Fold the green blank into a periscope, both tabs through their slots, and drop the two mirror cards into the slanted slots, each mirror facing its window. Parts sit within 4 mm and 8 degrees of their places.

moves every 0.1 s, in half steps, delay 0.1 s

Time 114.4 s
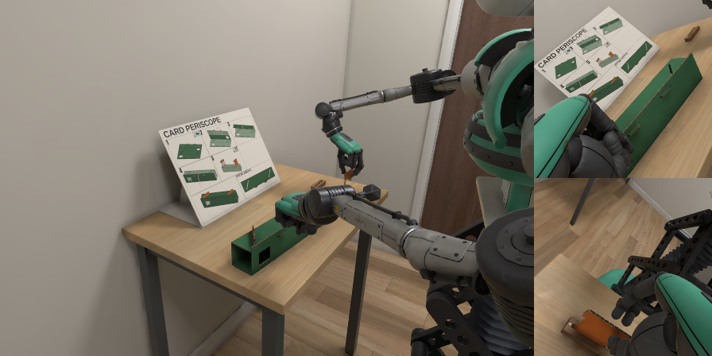C522 R566615534501600500584499446017t515531624i524563626m507563625r490541566l478539559e621543538 L514608425493595531538531413000t522454581i517451625m506457574r490460566l480468566e557552312

hold
hold
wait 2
R502498501
hold
hold
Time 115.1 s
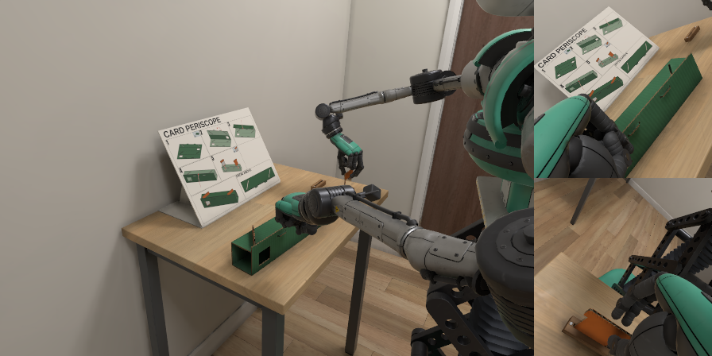C522 R566615535500600500584500446017t515531624i524563626m507563625r490541566l478539559e621544537 L514608425494595531538531413000t522454581i517451625m506457574r490460566l480468566e557552312

hold
Rt500505500i500494500m500495500
hold
Rt500505500i500494500m500495500
Rt500505500i500494500m500495500
Rt500505500i500494500m500495500
Rt500505500i499494500m500495500
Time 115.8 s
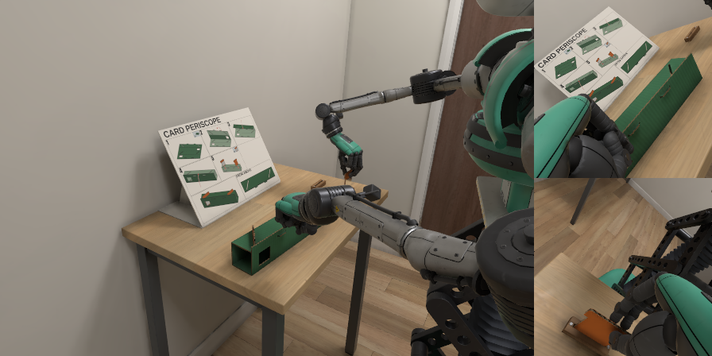C522 R566615535500600500584500446005t515536625i524556626m507557625r490541566l478539559e621544537 L514608425494595531538531413000t522454581i517451625m506457574r490460566l480468566e557552312

Rt500501500i499497499
Rt501508497i498495498m499498498r500500499
Rt501514494i498493496m499496497r500500497l501501498
Rt502521492i498494497m499495497l501501497
Rt502519492i498493496r500500497
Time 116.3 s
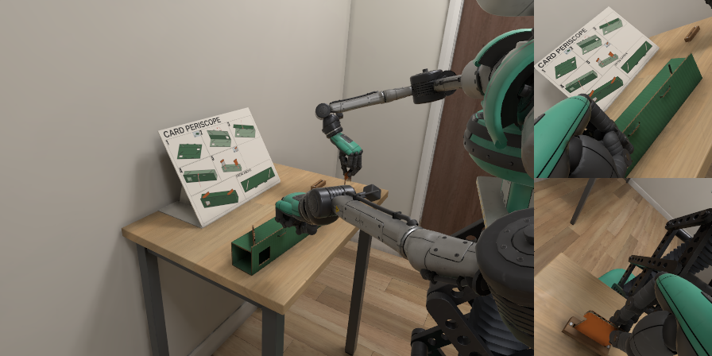C522 R566615535500600500584500445000t515537625i523552626m506553624r490541565l478539559e621544537 L514608425494595531538531413000t522454581i517451625m506457574r490460566l480468566e557552312

Rt502518493i498490496m500493497r500500497l501501498
Rt502517494r500500497l501501498
Rr500500497l500500498
Rr500500497l500500498
Rl501498500
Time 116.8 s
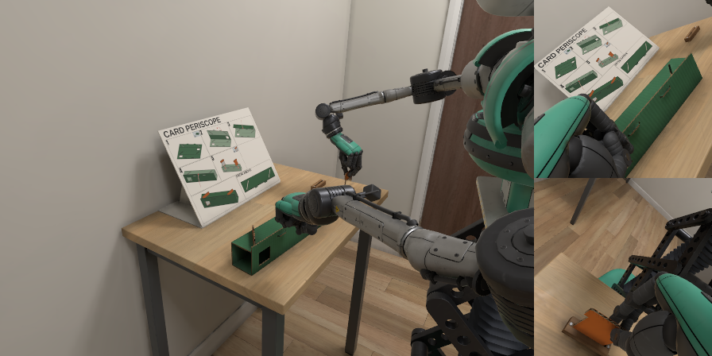C522 R566615534500600500584500445000t515539624i524553626m507553625r490541561l479540555e621544537 L514608425494595531538531413000t522454581i517451625m506457574r490460566l480468566e557552312

hold
hold
Rl501499501
hold
Rl501499501
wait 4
R500484500
R500468500
R500452500
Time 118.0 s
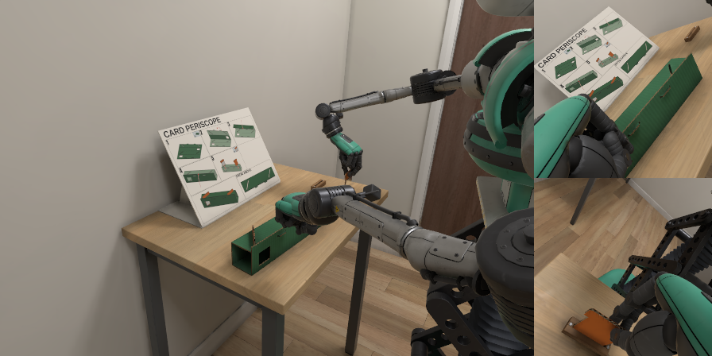C522 R566614534500600500584500445000t515539624i524553626m507553625r490540559l480537555e622544538 L514608425494595531538531413000t522454581i517451625m506457574r490460566l480468566e557552312

R499446497500504500500
R493440491499528502500
R485440480499552502500
R479442473499566502500e520482509
R475448467497568503500e527482509
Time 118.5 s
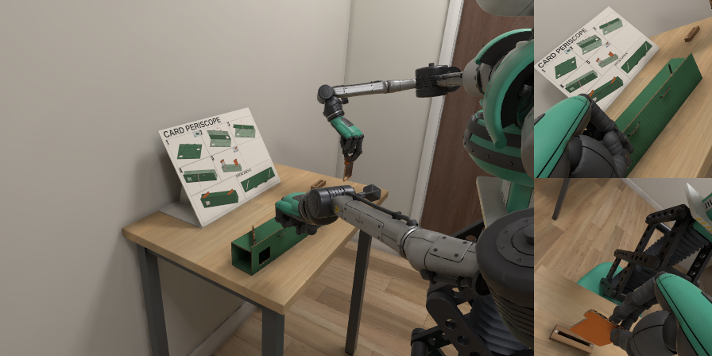C522 R564600533499600500572501431000t515539624i524552626m507553625r490540559l480537555e625540539 L514608425494595531538531413000t522454581i517451625m506457574r490460566l480468566e557552312

R470460459498568506500
R463472449498566506500
R459480443498566506500
R455486442499568506500
R454490439499568508500
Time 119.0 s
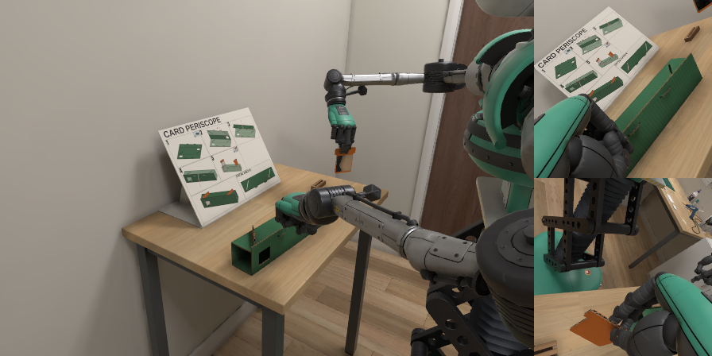C522 R556590521496600501519501402000t515539624i524552626m507553625r490540559l480537555e632537541 L514608425494595531538531413000t522454581i517451625m506457574r490460566l480468566e557552312

R454492439499568508500
R454496439501568509500e521490502
R454500439503568508500
R453502438503568508500
R453506436503566508500
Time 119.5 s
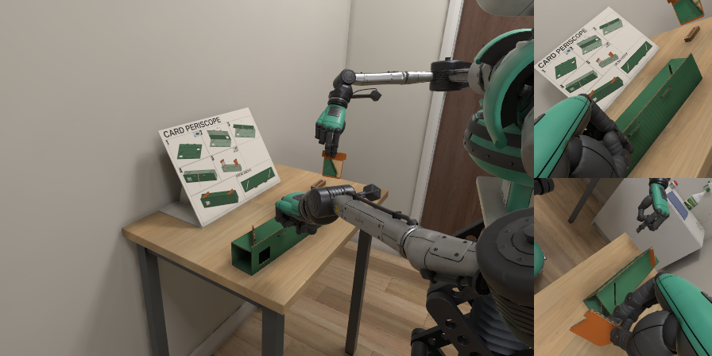C522 R544589505493600505459502409000t515539624i524552626m507553625r490540559l480537555e637536542 L514608425493595531538532413000t522454581i517451625m506457574r490460566l480468566e557552313

R453508436504566506500
R453508436504568506500
R454512439504568506500
R455518442506566507500
R456522444507566505500
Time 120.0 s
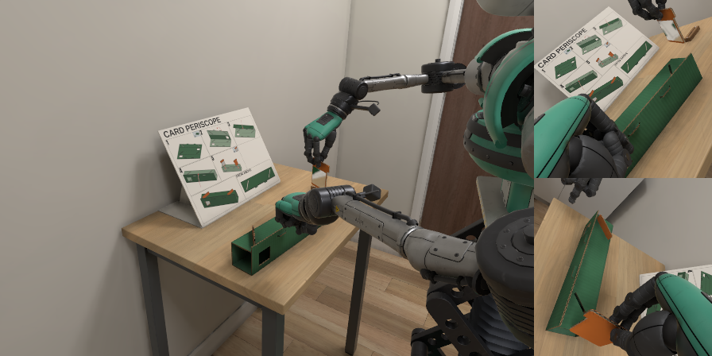C522 R533591489495599513414502449000t515539624i524552626m507553625r490540559l480537555e628538540 L514608425494595531538531413000t522454581i517451625m506457574r490460566l480468566e557552313

R459520448507564505500e413526465
R475512467505542504500
R490504487503516503500
hold
hold
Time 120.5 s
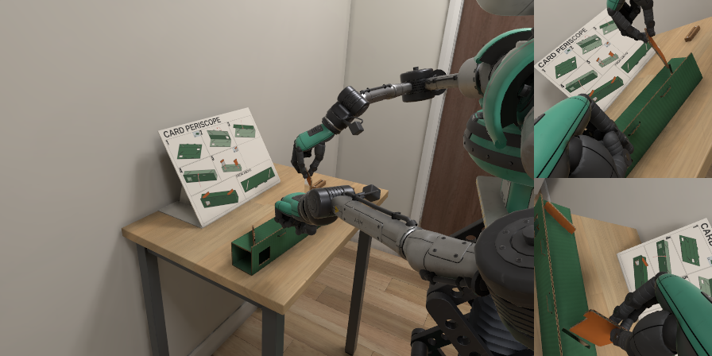C522 R525594479499598517401501489000t515539624i524552626m507553625r490540559l480537555e612542534 L514608425494595531538531413000t522454581i517451625m506457574r490460566l480468566e557552313

hold
hold
R498502499
hold
R501502498
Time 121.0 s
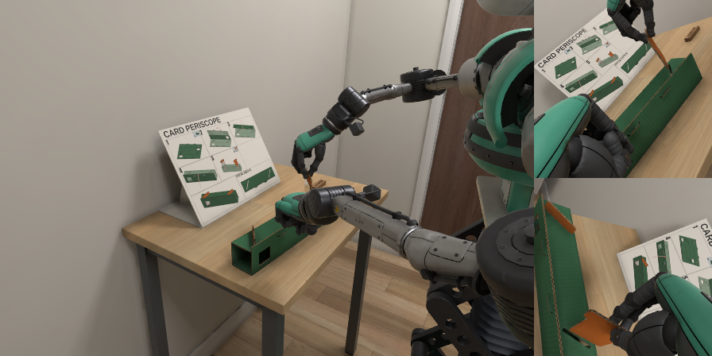C522 R525595479499598518401501489000t515539624i524552626m507553625r490540559l480537555e612543534 L514608425494595531538531413000t522454581i517451625m506457574r490460566l480468566e557552313

hold
hold
hold
R508508501504506506500
R513516499509510510500
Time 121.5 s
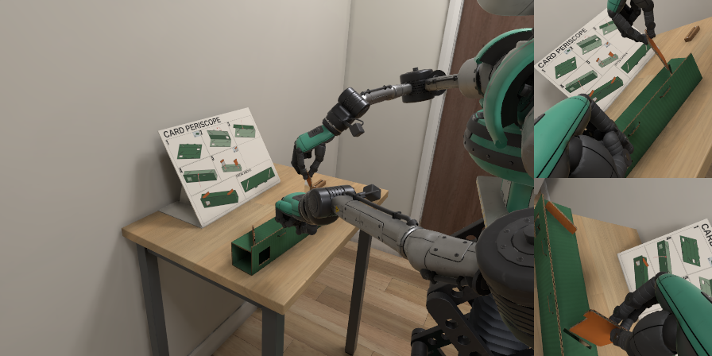C522 R525595479498598518401500489000t515539624i524552626m507553625r490540559l480537555e612543534 L514608425494595531538531413000t522454581i517451625m506457574r490460566l480468566e557552313

R512512498
R503502499503502503500
hold
hold
hold
R502504501
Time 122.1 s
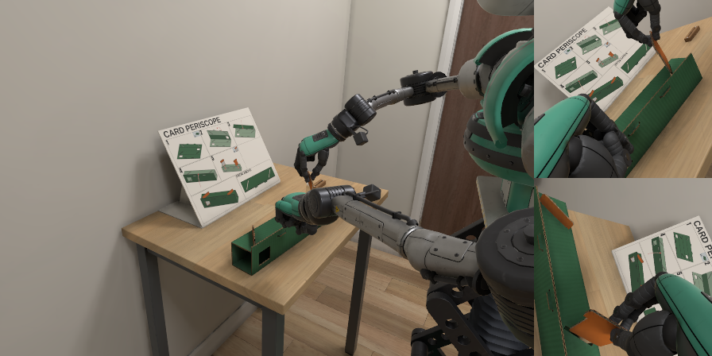C522 R527597479494597522400496493000t515539624i524552626m507553625r490540559l480537555e613545534 L514608425494595531538531413000t522454581i517451625m506457574r490460566l480468566e557552313

R500508500
R500510500
R500508500499500502500
R500508500
R500500500500500500500
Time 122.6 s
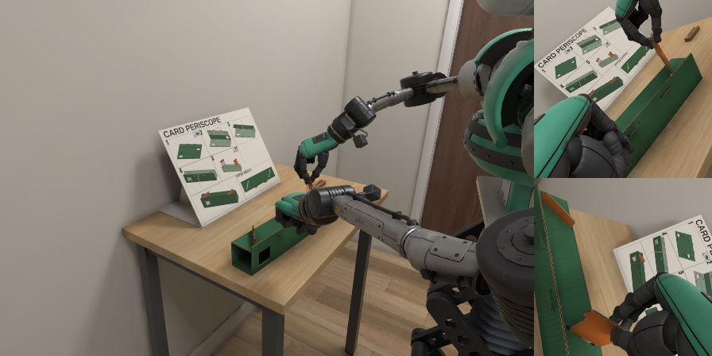C522 R527599479494597522400495493000t515539624i524552626m507554625r490540559l480537555e613545534 L514608425494595531538531413000t522454581i517451625m506457574r490460566l480468566e557552313

hold
hold
R500500500
hold
hold
R502494501
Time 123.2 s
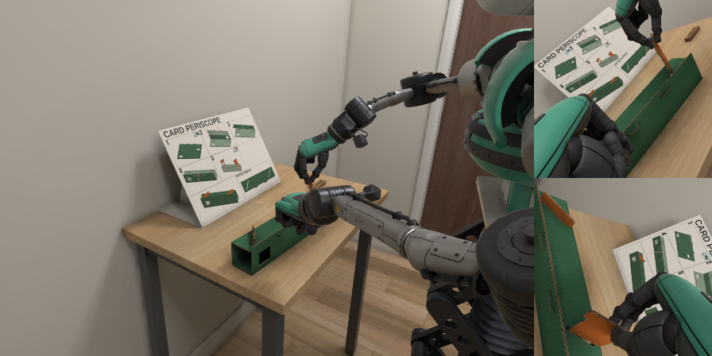C522 R527599479494597522400495493000t515539624i524552626m507554625r490540559l480537555e613546534 L514608425494595531538531413000t522454581i517451625m506457574r490460566l480468566e557552313

R501490503
R501490503
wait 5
R500498500
hold
hold
